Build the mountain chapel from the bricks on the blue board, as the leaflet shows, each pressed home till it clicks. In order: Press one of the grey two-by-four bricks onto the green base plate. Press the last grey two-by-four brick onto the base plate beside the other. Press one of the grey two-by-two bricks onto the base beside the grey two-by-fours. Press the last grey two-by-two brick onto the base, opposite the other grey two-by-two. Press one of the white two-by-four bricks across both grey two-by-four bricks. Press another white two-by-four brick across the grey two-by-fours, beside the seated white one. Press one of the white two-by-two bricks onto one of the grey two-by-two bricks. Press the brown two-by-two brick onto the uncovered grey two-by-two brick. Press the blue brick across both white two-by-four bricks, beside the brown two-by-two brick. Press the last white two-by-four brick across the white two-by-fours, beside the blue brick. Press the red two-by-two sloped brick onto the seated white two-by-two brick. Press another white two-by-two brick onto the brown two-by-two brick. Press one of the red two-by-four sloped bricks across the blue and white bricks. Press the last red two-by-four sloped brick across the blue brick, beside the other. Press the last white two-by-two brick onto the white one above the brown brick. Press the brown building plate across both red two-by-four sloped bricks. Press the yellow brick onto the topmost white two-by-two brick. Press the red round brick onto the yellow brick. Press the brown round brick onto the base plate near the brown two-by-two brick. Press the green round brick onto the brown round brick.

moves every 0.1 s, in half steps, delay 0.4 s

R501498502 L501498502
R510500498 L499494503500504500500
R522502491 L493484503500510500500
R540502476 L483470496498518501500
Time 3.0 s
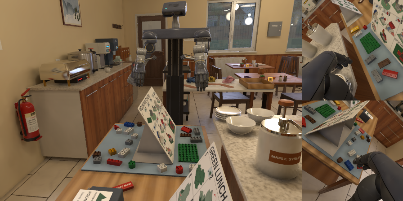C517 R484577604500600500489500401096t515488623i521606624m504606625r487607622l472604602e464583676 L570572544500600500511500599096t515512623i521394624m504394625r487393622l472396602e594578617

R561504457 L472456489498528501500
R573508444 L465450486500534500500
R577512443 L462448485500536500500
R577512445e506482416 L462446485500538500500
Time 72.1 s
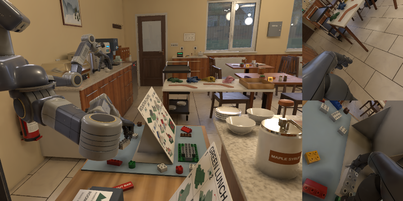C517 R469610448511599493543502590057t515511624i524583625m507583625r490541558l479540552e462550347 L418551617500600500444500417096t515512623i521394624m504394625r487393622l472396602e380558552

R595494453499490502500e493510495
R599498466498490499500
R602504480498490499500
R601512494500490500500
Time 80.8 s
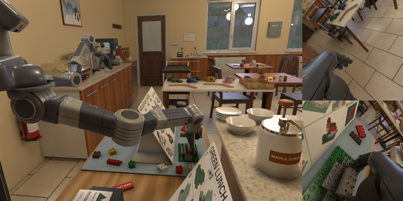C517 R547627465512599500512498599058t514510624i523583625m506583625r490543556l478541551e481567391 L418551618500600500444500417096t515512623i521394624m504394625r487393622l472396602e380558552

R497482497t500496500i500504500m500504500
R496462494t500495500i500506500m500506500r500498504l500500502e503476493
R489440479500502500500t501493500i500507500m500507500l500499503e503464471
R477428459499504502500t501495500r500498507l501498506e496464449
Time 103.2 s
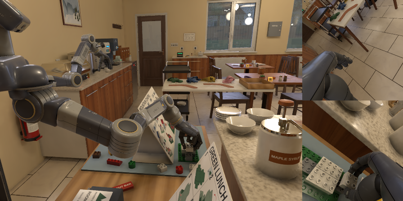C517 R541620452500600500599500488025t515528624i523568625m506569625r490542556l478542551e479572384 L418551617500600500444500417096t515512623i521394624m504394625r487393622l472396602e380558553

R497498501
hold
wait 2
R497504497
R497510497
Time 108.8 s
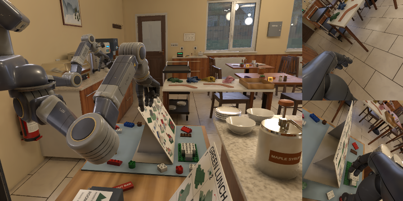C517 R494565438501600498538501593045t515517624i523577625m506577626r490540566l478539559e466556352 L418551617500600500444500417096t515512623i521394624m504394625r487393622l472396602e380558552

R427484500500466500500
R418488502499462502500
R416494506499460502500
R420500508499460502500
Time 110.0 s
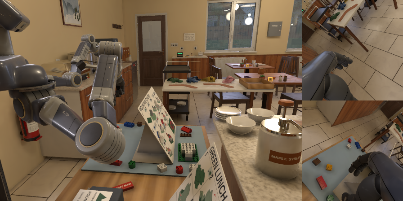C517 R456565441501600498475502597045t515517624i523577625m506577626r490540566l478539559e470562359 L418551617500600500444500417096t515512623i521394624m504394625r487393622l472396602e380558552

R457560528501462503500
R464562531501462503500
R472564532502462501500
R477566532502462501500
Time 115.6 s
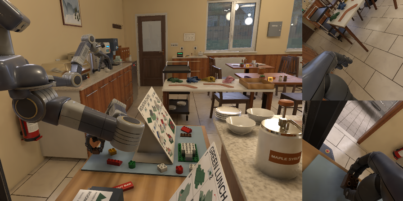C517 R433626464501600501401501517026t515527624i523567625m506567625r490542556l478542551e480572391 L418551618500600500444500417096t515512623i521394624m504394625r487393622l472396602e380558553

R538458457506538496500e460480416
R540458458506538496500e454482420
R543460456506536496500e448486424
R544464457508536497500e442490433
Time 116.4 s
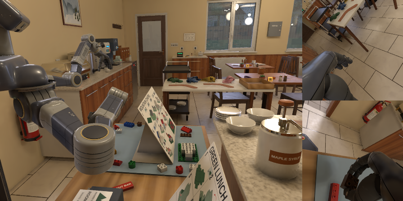C517 R451604445510599508429502571025t515527624i523567625m506567625r490542556l478542551e462562349 L418551617500600500444500417096t515512623i521394624m504394625r487393622l472396602e380558553

R563486471507536498500
R565492471509538499500
R566498474508538501500e470508484
R567502477508536501500e480502490
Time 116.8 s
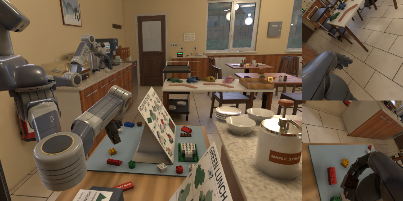C517 R462599438513599510449498586025t515527624i523567625m506567625r490542556l478542551e452562340 L418551617500600500444500417096t515512623i521394624m504394625r487393622l472396602e380558553

R568504479506536500500
R570504480506538500500
R570504480507538503500
R568502479507538505500
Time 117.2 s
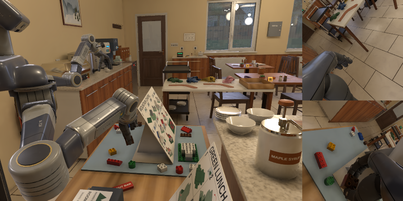C517 R477598432515598512476492597025t515527624i523567625m506567625r490542556l478542551e443564335 L418551617500600500444500417096t515512623i521394624m504394625r487393622l472396602e380558553

R569500484505538504500e511494504
R570500491505536504500e519484505
R570498501505536504500
R568496513505538504500
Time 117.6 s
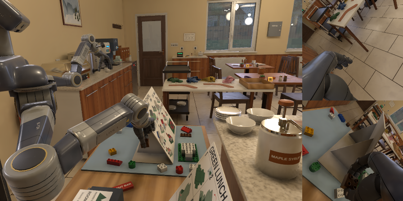C517 R493599428516598513505486599025t515527624i523567625m506567625r490542556l478542551e441566335 L418551617500600500444500417096t515512623i521394624m504394625r487393622l472396602e380558553

R562496528504538506500
R557496541504538506500
R551494550502538505500e563462542
R545494556502536507500e565460549
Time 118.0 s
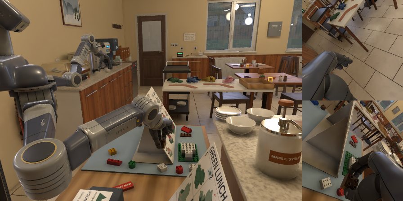C517 R509599427516598512533484593025t515527624i523567625m506567625r490542556l478542551e445563336 L418551617500600500444500417096t515512623i521394624m504394625r487393622l472396602e380558553

R539496560502536507500
R537498564502538507500
R536500563500538506500
R534502562500538506500e557484580
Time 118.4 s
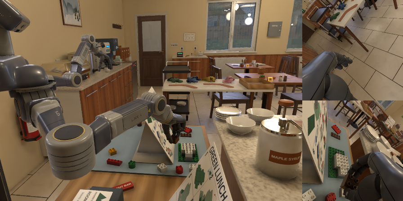C517 R522599436513599510559485579025t515527624i523567625m506567625r490542556l478542551e457557343 L418551617500600500444500417096t515512623i521394624m504394625r487393622l472396602e380558553

R531504564498538506500e554482587
R529506565498538506500e547488593 Le500500500
R529512565497538507500e541496599
R527518562497538507500e533502603
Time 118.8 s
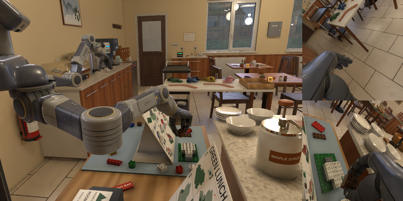C517 R532599452508599507582489556025t515527624i523567625m506567625r490542556l478542551e473551361 L418551617500600500444500417096t515512623i521394624m504394625r487393622l472396602e380558552

R524528559498538506500e524508599
R524536554499536504500e517508601
R521544547497536503500e510518602
R515550538497536503500e501524592
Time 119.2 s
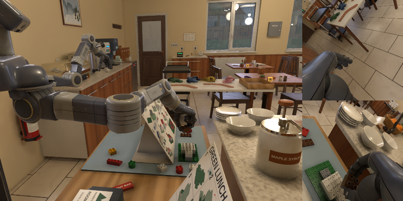C517 R538601464504600503594495534025t515527624i523567625m506567625r490542556l478542551e480549376 L418551617500600500444500417096t515512623i521394624m504394625r487393622l472396602e380558553

R508550524499532502500e496526571
R503544510500526500500e495522552
R499530502500516500500
R498518499500510500500
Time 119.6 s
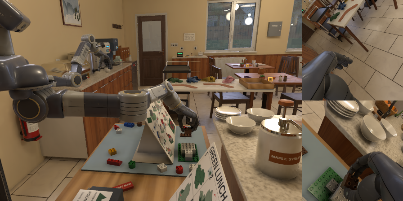C517 R543610476501600500600499506025t515527624i523567625m506567625r490542556l478542551e484552398 L418551618500600500444500417096t515512623i521394624m504394625r487393622l472396602e380558553

R498508499
hold
hold
R498504493
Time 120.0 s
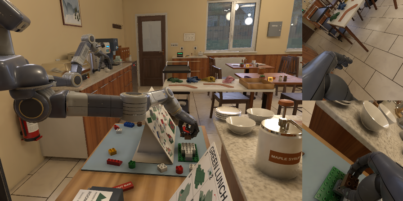C517 R544619479500600500599500488025t515527624i523567625m506567625r490542556l478542551e483557410 L418551617500600500444500417096t515512623i521394624m504394625r487393622l472396602e380558553

R499512491500498500500
R498518493
R498520495
R499518497
R499516497
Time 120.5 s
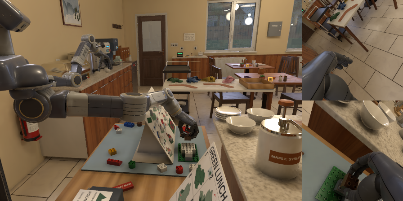C517 R544620478500600500599500488025t515527624i523567625m506567625r490542556l478542551e483558410 L418551618500600500444500417096t515512623i521394624m504394625r487393622l472396602e380558553

R498512499
R499506497
R499502497
R499504497
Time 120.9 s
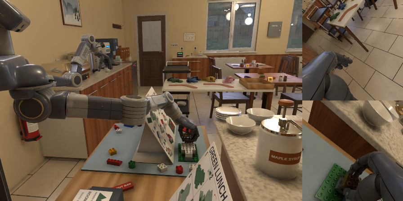C517 R544625478500600500599500488025t515527624i523567625m506567625r490542556l478542551e483560410 L418551617500600500444500417096t515512623i521394624m504394625r487393622l472396602e380558553

R499510497t502531488i499485496r500501499
R499516497
R499522497
R499524497
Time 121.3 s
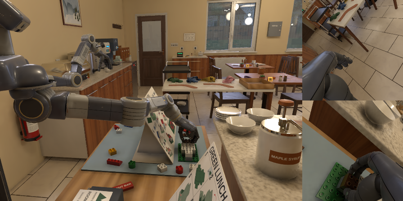C517 R544626478500600500599500488025t515527624i523567625m506567625r490542556l478542551e483561410 L418551617500600500444500417096t515512623i521394624m504394625r487393622l472396602e380558553

R497522497
hold
Rt504531488i498485495
hold
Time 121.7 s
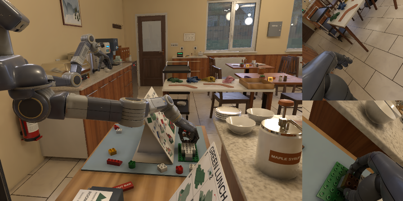C517 R544628478501600500599499488025t515527624i524567625m506567625r490543556l478542551e482562411 L417551617500600500444500417096t515512623i521394624m504394625r487393622l472396602e380558553

R497520497
R496512499
R496506499t502524492i498489497m499488496
R496502499t501508498i499496499m500496499
R497500497t500499500i500501500m500501500
Rt500498500i501502500m500502500
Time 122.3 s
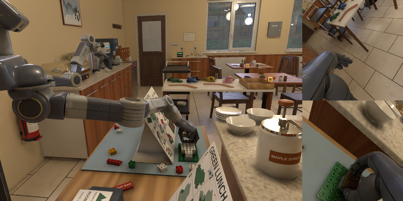C517 R544628478501600500599499488025t515526624i524567625m506566625r490543556l478542551e482562411 L418551617500600500444500417096t515512623i521394624m504394625r487393622l472396602e380558553

R496498499t500497500i501503500m500503500
R496482499t500496500i500504500m500504500e501488503
R495460496t500495500i500506500m500505500r500499502l500499501e504476495
R489434483501494498500t500494500i500507500m500506500r500498506l500499503e508464469
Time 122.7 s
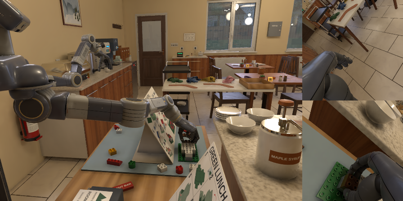C517 R544627478500600500599500488028t515525624i523568625m506567625r490543556l478542551e482562410 L418551618500600500444500417096t515512623i521394624m504394625r487393622l472396602e380558553

R480416469502490501500i500504500m500505500r500499505l500499503
R466422444502488501500r500499503l501498506
R451438427502484501500r500498504l500499503
R442456417502482501500l500500503e486476392
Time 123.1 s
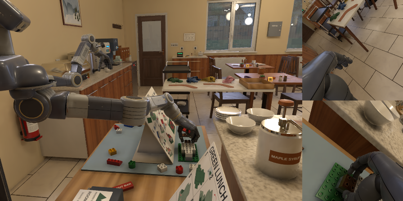C517 R543622477500600500599500489039t515520624i524574625m506573625r490542557l478541552e484557406 L418551618500600500444500417096t515512623i521394624m504394625r487393622l472396602e380558553

R438466416502484501500l500500502e476478390
R431474418502484501500r500500502e466484395
R425476422502482501500e458492398
R419480426502482501500r500501501l501500501e450494401
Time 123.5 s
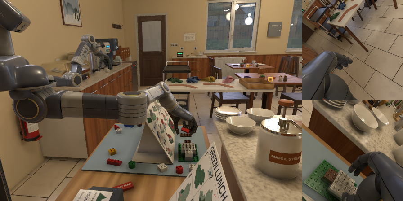C517 R537608467501600501600499498045t515516624i524577625m506577625r490541562l478539557e484551391 L418551617500600500444500417096t515512623i521394624m504394625r487393622l472396602e380558553

R415484431502484501500r500501501e445494410
R410486439502484501500e442496422
R403488452502484501500e442498433
R396492468502484501500e449500444
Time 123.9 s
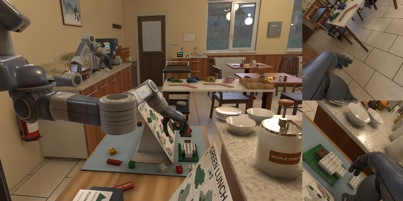C517 R520601447501600503599498513046t515516624i524577625m506577625r490539565l478539559e473547361 L418551617500600500444500417096t515512623i521394624m504394625r487393622l472396602e380558553

R392498484502482501500e459500461
R394502508502482501500e486502486
R398508531502484501500e521504519
R412512556500484500500e560506560
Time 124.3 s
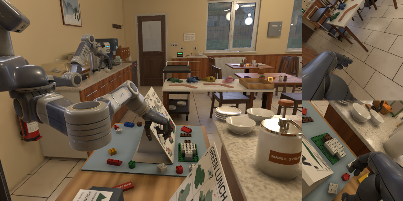C517 R499598435502600504597497524046t515516624i524577625m506577625r490540566l479539559e460546346 L418551617500600500444500417096t515512623i521394624m504394625r487393622l472396602e380558553

R425512576500482500500e583508595
R440512588500482500500e589510620
R452510595500484500500e577510633
R463508601500484500500e559510636
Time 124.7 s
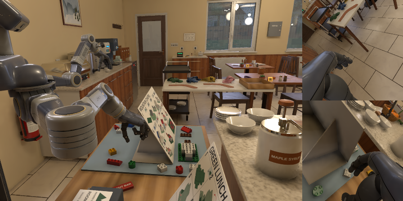C517 R477599438502600506593496537046t515516624i524577625m506577625r490540566l479539559e464547349 L418551617500600500444500417096t515512623i521394624m504394625r487393622l472396602e380558553

R470510604500484500500e542508630
R478508605498484499500
R485506606498482499500
R489508605500482500500e504506596
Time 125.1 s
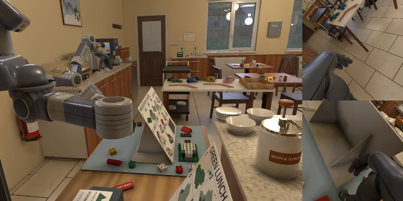C517 R466601456501600506588496547046t515516624i524577625m506577625r490540566l479539559e478548370 L418551617500600500444500417096t515512623i521394624m504394625r487393622l472396602e380558553

R492508604501484498500e497506591
R496508606501484498500e493504585
R497510606500484500500e489504579
R499510607500482500500e483508577
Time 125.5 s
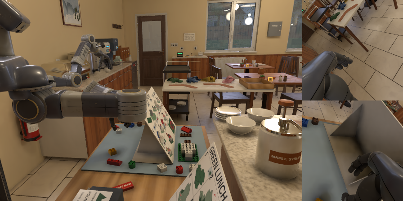C517 R461603479501600504581497558046t515516624i524577625m506577625r490540566l479539559e484550397 L418551618500600500444500417096t515512623i521394624m504394625r487393622l472396602e380558553

R502510606500482500500e477510575
R503514604500484500500e471514575
R503518604500484500500e467514575
R505524603500484500500e463514574
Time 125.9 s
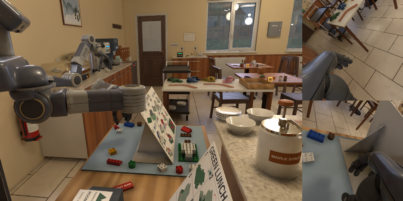C517 R460606503501600503574498567046t515516624i524577625m506577625r490540566l479539559e482551417 L418551618500600500444500417096t515512623i521394624m504394625r487393622l472396602e380558553

R508528602501484498500e457518571
R510534596501482498500e451526567
R509544587500484500500e444528566
R507550565503486499500
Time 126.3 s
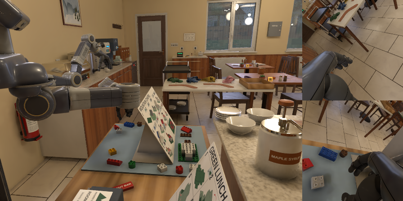C517 R460610530500600501563500577046t515516624i524577625m506577625r490540566l479539559e474554438 L418551618500600500444500417096t515512623i521394624m504394625r487393622l472396602e380558553

R506550541503488499500
R507538520
R505526504503496499500
R503512499
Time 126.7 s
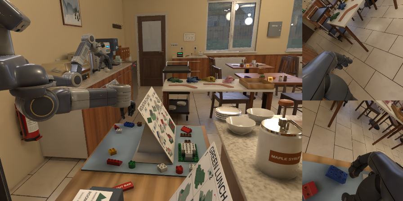C517 R461618549500600499554501584046t515516624i524577625m506577625r490540566l479539559e465557450 L418551618500600500444500417096t515512623i521394624m504394625r487393622l472396602e380558553

hold
hold
hold
R501510496
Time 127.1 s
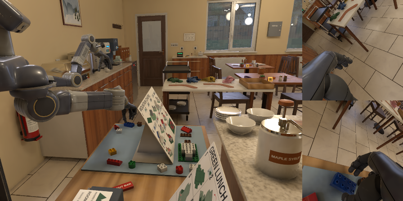C517 R461626556500600499549500587046t515516624i524577625m506577625r490540566l479539559e459563455 L418551618500600500444500417096t515512623i521394624m504394625r487393622l472396602e380558553

R503522499502502501500t500503500i500497500m500497500
R503524499t501507500i499497500r500500499
R501518498t500503500i500498500r499500500
R499512497500500500500t500509500i500491500m500491500
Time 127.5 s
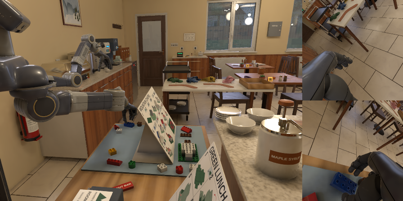C517 R462628556500600500549500587046t515516624i524577625m506577625r490540566l479539559e459564455 L418551618500600500444500417096t515512623i521394624m504394625r487393622l472396602e380558553

Rt500510500i500489500m500488500
Rt500510500i500489500m500488500
R500498496t500503499i499499499m500499499
R498500495t502517495i499495498m500495496r500500498l500500498
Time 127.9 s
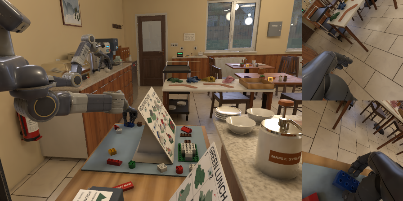C517 R462633556500600500550500587036t515522624i524572625m506573625r490540566l479539559e458566455 L418551618500600500444500417096t515512623i521394624m504394625r487393622l472396602e380558553

Rt503529490i498489496m499489494r500500497
R499496497t503530489i498486496m499486494l501500497
R499480497t503530489i498483495m499484494r500500497
R500458496r500500497l501501498
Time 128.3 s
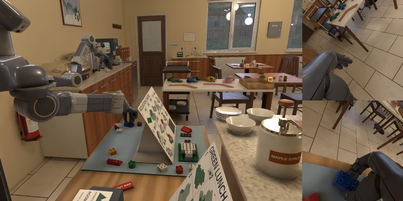C517 R462633556500600500550500587028t515524625i524567625m506567626r490540566l479539559e458566455 L418551618500600500444500417096t515512623i521394624m504394625r487393622l472396602e380558553

R502428490502496501500l500500498e521464489
R502404479504494501500i498484495r500500497l500500498e535454477
R504396463506492502500e547458456
R505402448507490503500t503531488r500501497l500501498e554464439
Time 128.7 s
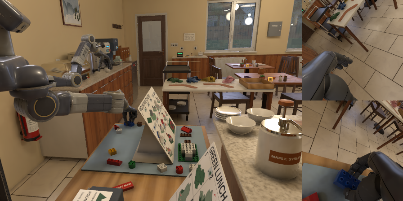C517 R462629556500600500550500587026t515527624i524567625m506567625r490540562l479540556e459564455 L418551618500600500444500417096t515512623i521394624m504394625r487393622l472396602e380558553

R510408435509490504500e555464429
R512414425509490505500
R512420419509490505500r500501498l500501498
R514424415509490504500
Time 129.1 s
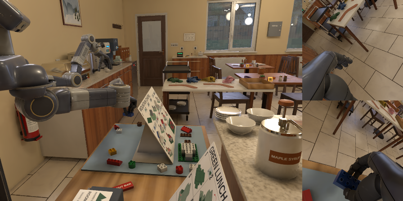C517 R463610551499600504545497589026t515526624i524567625m506567625r490540559l479540554e466557449 L418551618500600500444500417096t515512623i521394624m504394625r487393622l472396602e380558553

R517428412509490504500e534484406
R519430411509490504500r500502499e526486405
R522432410507490503500e517490406 Le503498499
R526432411506490502500e511492410 Le503500499
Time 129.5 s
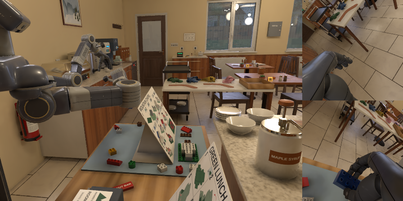C517 R465592535496599511539491592026t515527624i524567625m506567625r490541557l478541552e478550431 L418551618500600500444500417096t515512623i521394624m504394625r487393622l472396602e380558553

R534432417506490502500e503494420
R543430422504490501500e499494431
R555432431504490501500e496496443
R569440439502490501500
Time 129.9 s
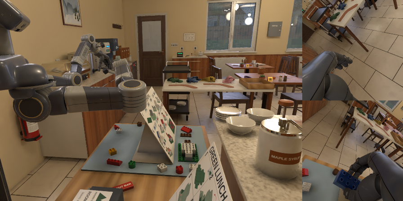C517 R470577516494598518532485594026t515527624i524567625m506567625r490543556l478542551e484547410 L418551618500600500444500417096t515512623i521394624m504394625r487393622l472396602e380558552

R585464447501492498500
R593488453499492497500
R595516455497490497500e499522491
R590536456497490497500e498526493
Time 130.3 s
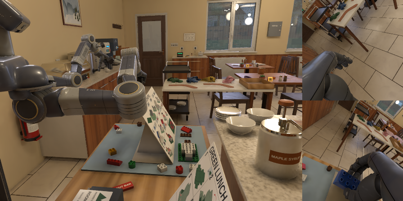C517 R481562500492598520525482595026t515527624i524567625m506567625r490543556l478542551e484546393 L418551617500600500444500417096t515512623i521394624m504394625r487393622l472396602e380558553

R586552456495492496500e498530495
R579562458493494495500e498528499
R573568460491496495500e499522502
R570572463491498495500
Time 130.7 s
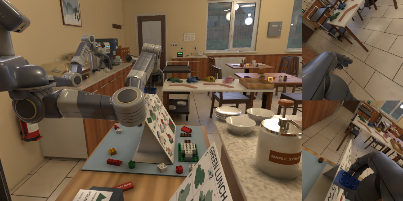C517 R501562490492598519518483597026t515527624i524567625m506567625r490543556l478542551e483549388 L418551618500600500444500417096t515512623i521394624m504394625r487393622l472396602e380558553

R567576466491500496500
R562578466489500496500
R560582467490500494500
R557584470491500495500e500518522
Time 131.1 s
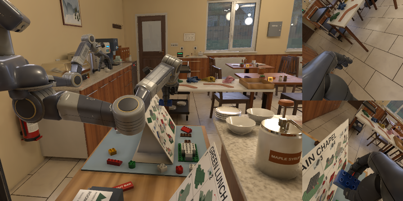C517 R519576481494599513513488598026t515527624i524567625m506567625r490543556l478542551e483555387 L418551617500600500444500417096t515512623i521394624m504394625r487393622l472396602e380558552

R551588473491500495500e501518526
R544588476491502495500e501522530
R528580483e499524525
R517566489497500497500
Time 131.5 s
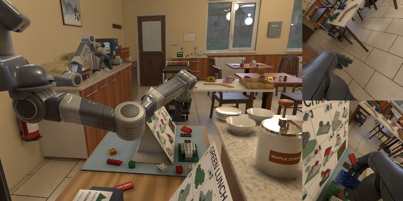C517 R533594474497600506513495599026t515527624i524567625m506567625r490543556l478542551e482561389 L418551617500600500444500417096t515512623i521394624m504394625r487393622l472396602e380558553

R507546494
R501526496
R499510497
R498502499
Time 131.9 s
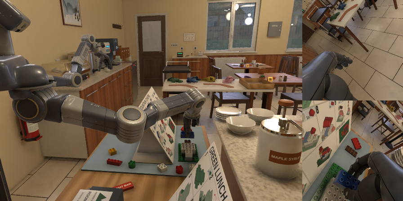C517 R543615469500600501513500599026t515527624i524567625m506567625r490543556l478542551e482567395 L418551617500600500444500417096t515512623i521394624m504394625r487393622l472396602e380558552

hold
hold
hold
hold
